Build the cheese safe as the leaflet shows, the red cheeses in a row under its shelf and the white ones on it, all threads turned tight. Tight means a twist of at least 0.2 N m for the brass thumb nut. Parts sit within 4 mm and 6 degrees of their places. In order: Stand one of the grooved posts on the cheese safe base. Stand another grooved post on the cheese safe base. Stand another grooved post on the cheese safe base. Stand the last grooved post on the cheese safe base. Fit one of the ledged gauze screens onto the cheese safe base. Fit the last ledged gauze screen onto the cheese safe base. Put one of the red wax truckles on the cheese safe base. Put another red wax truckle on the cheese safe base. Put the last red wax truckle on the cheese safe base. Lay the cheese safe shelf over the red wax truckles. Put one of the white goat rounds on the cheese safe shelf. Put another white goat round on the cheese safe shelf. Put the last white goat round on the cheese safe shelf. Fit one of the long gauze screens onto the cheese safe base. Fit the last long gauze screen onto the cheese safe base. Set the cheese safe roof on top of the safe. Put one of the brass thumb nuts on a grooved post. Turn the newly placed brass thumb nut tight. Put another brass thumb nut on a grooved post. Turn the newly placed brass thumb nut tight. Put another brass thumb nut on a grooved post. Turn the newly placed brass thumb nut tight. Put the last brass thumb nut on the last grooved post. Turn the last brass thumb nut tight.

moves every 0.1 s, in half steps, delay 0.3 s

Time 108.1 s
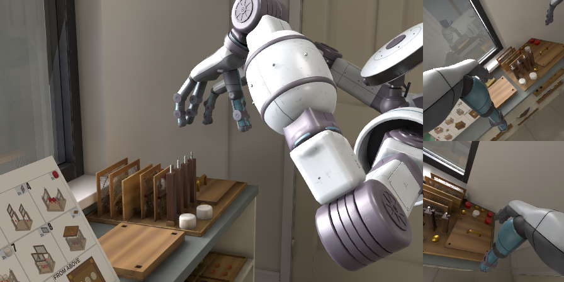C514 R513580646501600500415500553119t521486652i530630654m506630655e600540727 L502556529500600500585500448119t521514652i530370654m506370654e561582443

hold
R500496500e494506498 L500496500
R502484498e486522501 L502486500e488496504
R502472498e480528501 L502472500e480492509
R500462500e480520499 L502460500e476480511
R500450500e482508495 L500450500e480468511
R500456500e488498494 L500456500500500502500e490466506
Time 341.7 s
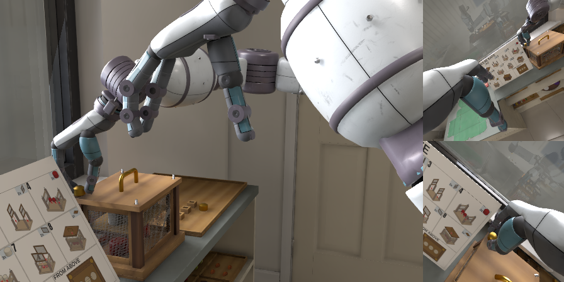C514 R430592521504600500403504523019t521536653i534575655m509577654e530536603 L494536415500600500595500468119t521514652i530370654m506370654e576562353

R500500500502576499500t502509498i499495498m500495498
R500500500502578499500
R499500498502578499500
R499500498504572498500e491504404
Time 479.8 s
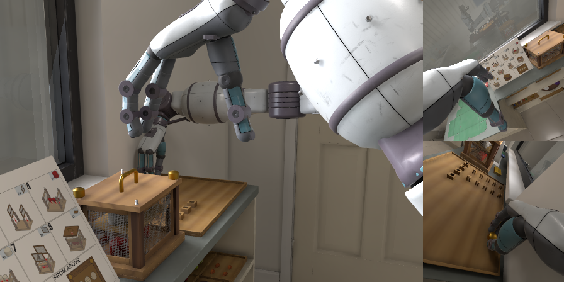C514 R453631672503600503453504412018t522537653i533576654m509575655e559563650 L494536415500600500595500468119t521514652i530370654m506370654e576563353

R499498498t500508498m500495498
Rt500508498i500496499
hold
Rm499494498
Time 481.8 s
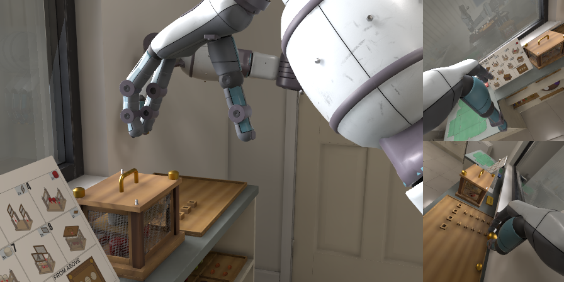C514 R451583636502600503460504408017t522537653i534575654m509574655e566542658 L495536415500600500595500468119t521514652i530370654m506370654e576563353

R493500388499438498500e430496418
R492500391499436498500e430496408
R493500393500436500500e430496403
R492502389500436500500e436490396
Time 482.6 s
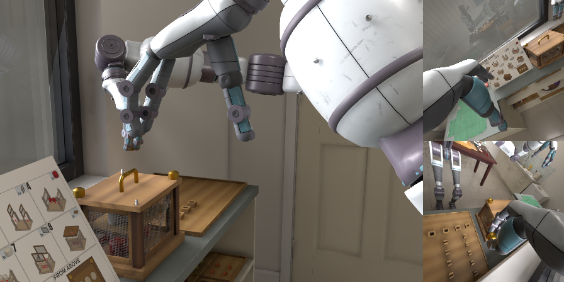C514 R447584587499600502547502412017t522537653i534575654m509574655e540541626 L494536415500600499595500468119t521514652i530370654m506370654e576562353

R496528452500480500500
R499522481500492500500
R500508496
hold
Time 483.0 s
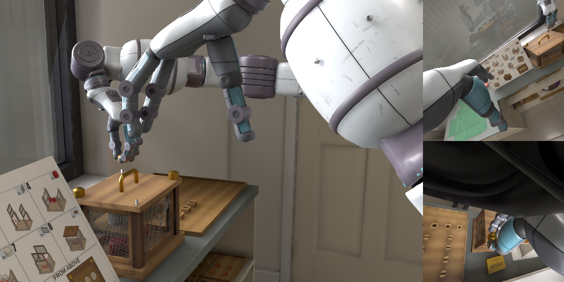C514 R446588566499600502573502432017t522537653i533576654m509574654e530542603 L494536415500600500595500468119t521514652i530370654m506370654e576563353

hold
hold
hold
R500502500
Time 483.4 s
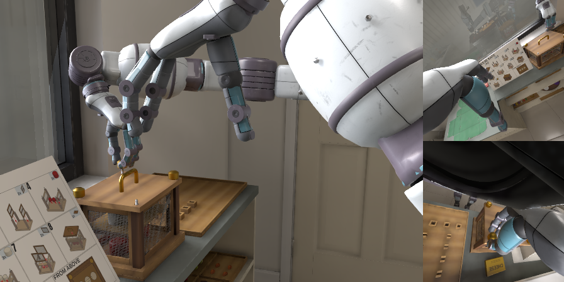C514 R446589566499600502573502432017t522537653i533576654m509574654e530542603 L494536415500600500595500468119t521514652i530370654m506370654e576563353

R499502498
R501502497
R501504497
R500506500
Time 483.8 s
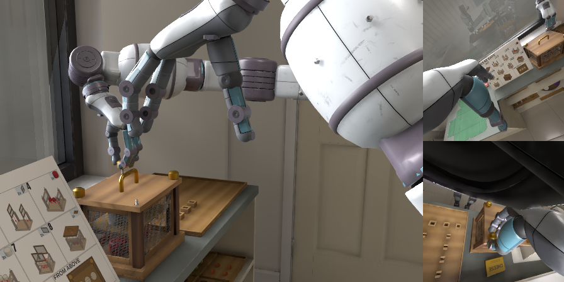C514 R446589566499600502573502432017t522537653i533576654m509574654e530542603 L494536415500600500595500468119t521514652i530370654m506370654e576563353

R500506500
R500508500
R501510502500502500500
R501508502500516500500
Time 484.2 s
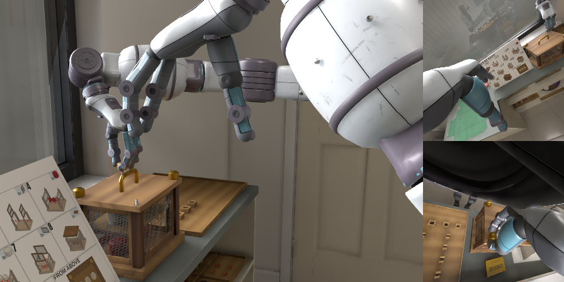C514 R446590565499600502573502432017t522537653i533576654m509574654e530543603 L494536415500600500595500468119t521514652i530370654m506370654e576563353

R498502501500532500500
R499504503500554500500e523512568
R499504503500570500500
R499502503498584501500e550514607
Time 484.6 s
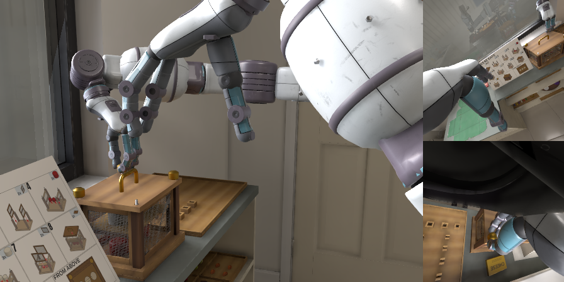C514 R446591565499600502568503426017t521537653i533575654m509574654e530544605 L494536415500600500595500468119t521514652i530370654m506370654e576563353

R499502503498594501500
R499502503498598501500e569500610
R501502502496598502500
R501502502497592503500t499509498i500499500e562466583
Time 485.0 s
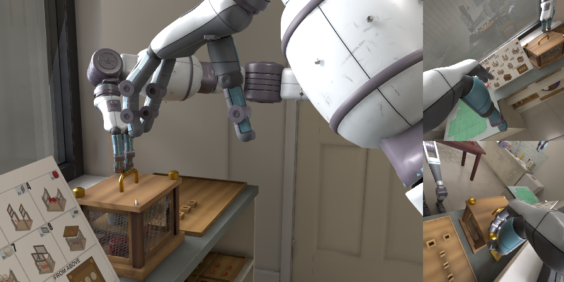C514 R446591566501600505520505402017t521537653i533576654m509574654e537546621 L494536415500600500595500468119t521514652i530370654m506370654e576563353

R501502502497584503500
R501502502497580503500e540448544
R501502502498576501500
R500502500498572501500
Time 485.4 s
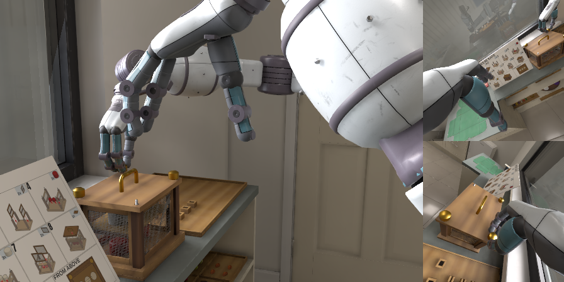C514 R446592566503600504447506416017t521537653i534576654m509574654e552540643 L494536415500600500595500468119t521514652i530370654m506370654e576563353

R500502500499572503500e512444504
R500502500501572502500e505432491
R500502500500574500500e498434479
R500502500500578500500
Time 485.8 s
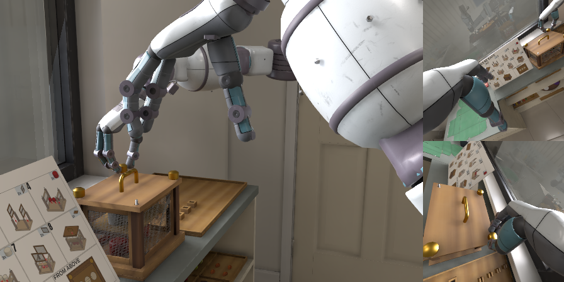C514 R446592566505600502413505450017t520537653i534576654m509575654e556532647 L494536415500600500595500468119t521514652i530370654m506370654e576563353

R501502502502580499500
R500502500503586501500e467462445
R500502500503594501500
R500502500504598498500e452474420
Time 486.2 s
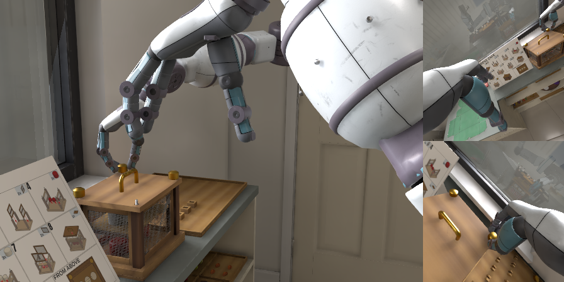C514 R446592566505600499400505504017t520538653i534576654m509575654e556520643 L494536415500600500595500468119t521514652i530370654m506370654e576563353

R500502500504598498500
R499502498504598498500e448496409
R499502498504598498500
R500502500504598498500t502508498i500498500e452514409
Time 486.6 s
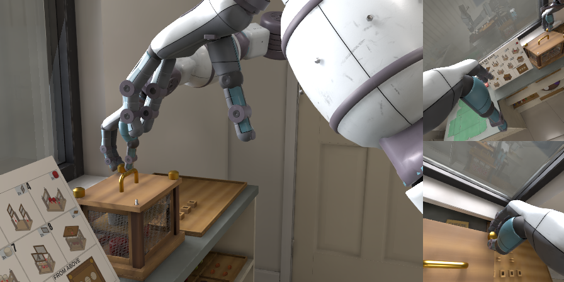C514 R446592566503600496432505573017t520538653i534576654m509575654e546514627 L494536415500600500595500468119t521514652i530370654m506370654e576562353

R500502500504598498500
R501502497503598497500e457530412
R501502497501598497500e466514410
R499502498501588497500e475496411
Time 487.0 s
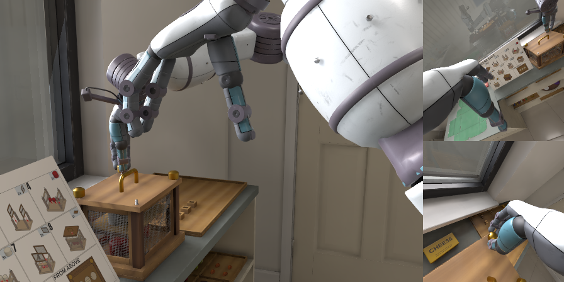C514 R446592566501600496488504599017t520537653i534576654m509575654e538515614 L494536415500600500595500468119t521514652i530370654m506370654e576562353

R499500498502574499500
R499500498502556499500
R500500500501540497500e490518470
R499500503501522497500
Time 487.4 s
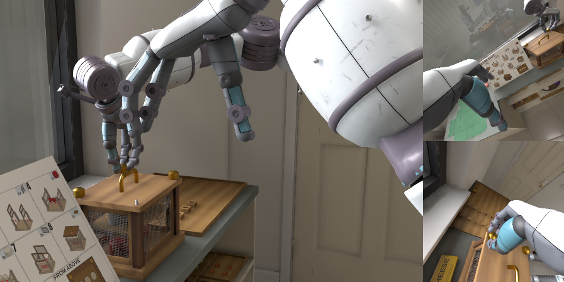C514 R446592565499600496557504582017t521538653i534576655m509574654e531519594 L494536415500600500595500468119t521514652i530370654m506370654e576563353

R500500500502508499500
hold
R500500500500500500500
hold
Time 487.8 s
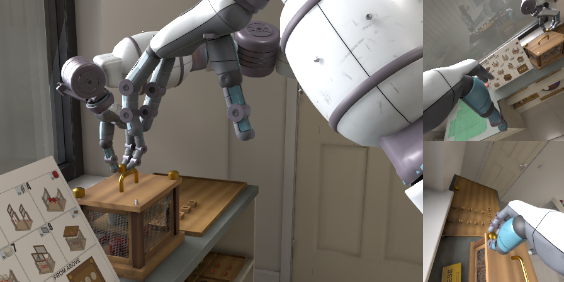C514 R446592565499600497572502570017t521538653i534576655m509574654e529521590 L494536415500600500595500468119t521514652i530370654m506370654e576562353

hold
Rt500505499m500496498
R500498500500496500500t500501500i500499500m500499500
R500496500500474500500t500499500i500501500m500501500
R500496500500446500500
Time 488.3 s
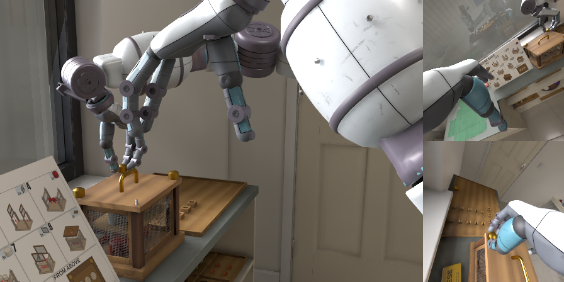C514 R446592565499600497572502570017t521538653i534576655m509574654e529521589 L494536415500600500595500468119t521514652i530370654m506370654e576562353

R500496500500420500500t500499500i500501500m500501500
R500498500500404500500t500499500i500501500m500501500e530448559
R500500500500398500500t500496500i500504500m500504500
R500500500498396501500t500496500i500506500m500508500e540470587
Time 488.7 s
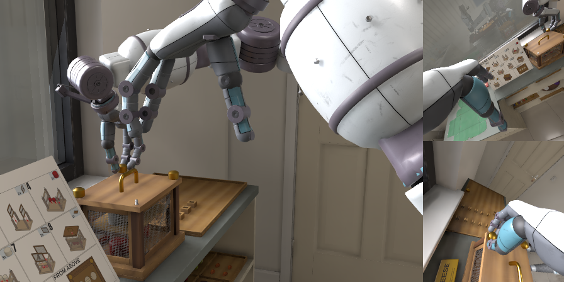C514 R446591565500600497550502586020t521536653i534578655m509576654e530519593 L494536415500600500595500468119t521514652i530370654m506370654e576562353

R501496502498396501500i499504500
R502498504498396501500t500499500m500504500
R501500502496396502500e553492597
R500500500496398502500m500499500
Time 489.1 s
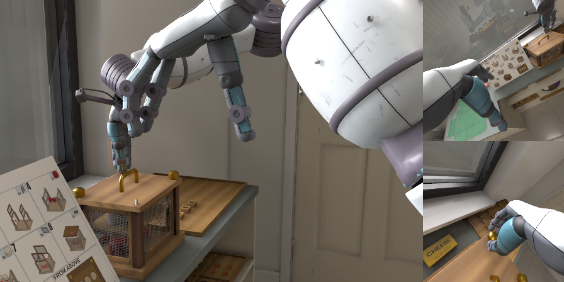C514 R446591565503600498476503597029t521533653i534583655m509582654e537510607 L494536415500600500595500468119t521514652i530370654m506370654e576563353

R500498500496400502500e552514591
R499500503496402502500
R498500505496408502500e540536572
R497502503496418500500
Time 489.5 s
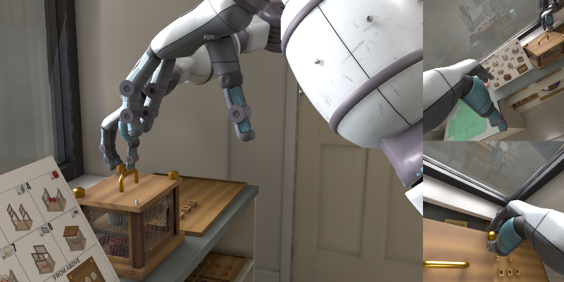C514 R446591566505600501415504553031t521532653i533583655m509584654e548508627 L494536415500600500595500468119t521514652i530370654m506370654e576563353

R496500502496424500500e523544545
R498502501496430500500
R497500503496432500500
R497502503497434499500e496548512
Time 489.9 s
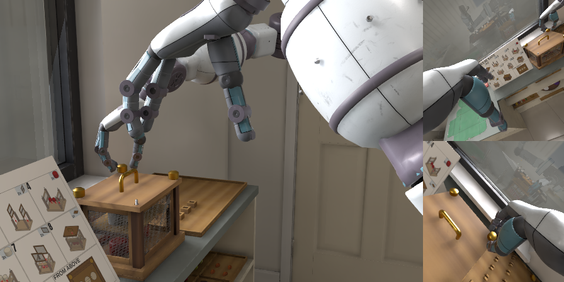C514 R446591566505600503401505490030t521532653i533583655m509583654e556514641 L494536415500600500595500468119t521514652i530370654m506370654e576563353

R497502503497436499500e493542503
R497500499497436499500
R497502499497434497500e476554484
R498502501498428496500
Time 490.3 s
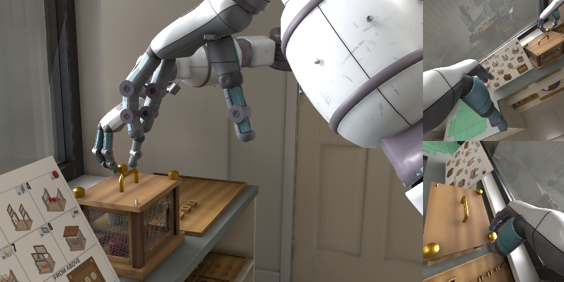C514 R446591566503600504419505442030t521532653i533583655m509583654e557524646 L494536415500600500595500468119t521514652i530370654m506370654e576563353

R498500501499422498500
R499504498499414498500e443544435
R497502499500408496500
R498502496500402496500e429514391
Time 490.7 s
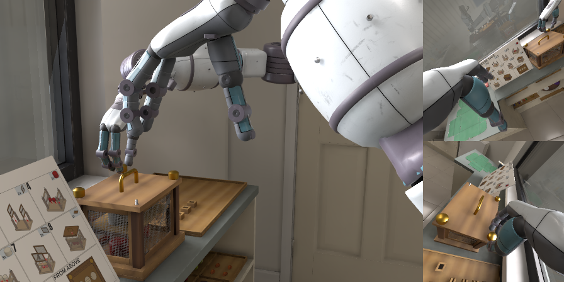C514 R446591566501600504459504409030t521532653i533583655m509583654e553534643 L494536415500600500595500468119t521514652i530370654m506370654e576562353

R500502496501398497500
R500500496501402497500t500502500i500496499m500497500
R501502497503416497500t500504500i500493499m500495500e448490379
R501502497503440497500t500504500i500494500m500495500
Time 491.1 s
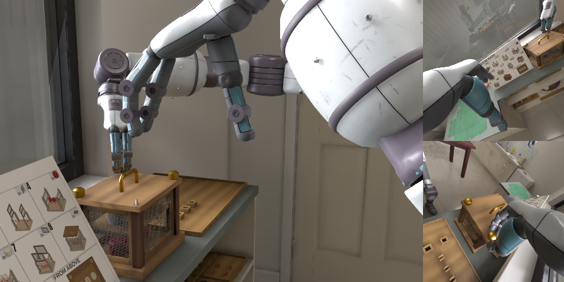C514 R445591566498600502536503407030t521532653i533583655m509583654e537542621 L494536415500600499595500468119t521514652i530370654m506370654e576562353

R502498499503470497500t500504500i500496500m500495500
R503500501504502498500t500504500i500501500m500495500
R502502504504534498500t500499500m500495500
R502502504502562499500m500495500e528506579
